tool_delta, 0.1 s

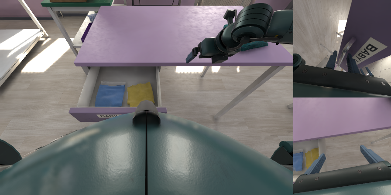R 224 319 388, -5 87 50, 100 0 9, 110. L -142 538 188, 57 39 73, 1 -89 46, 31. Base. Head 0 57. Camera 1248, 0 84 54, 100 0 0

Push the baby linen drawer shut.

L500500500500500500471 B500500500
